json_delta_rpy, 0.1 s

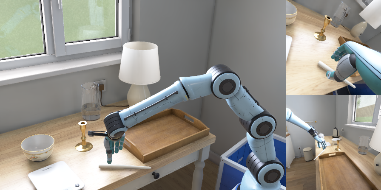R 701 -521 73, 3 -2 -100, -64 -77 0, 52, tips 18 21 148, 25 91 149, 5 90 149, -15 91 145, -33 93 130. Camera 1404 346 869, -66 -63 -41, -70 71 4

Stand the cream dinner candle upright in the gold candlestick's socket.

{"arm": {"position": {"x": -0.4, "y": 0.0, "z": -10.8}, "grip": 0.37}}
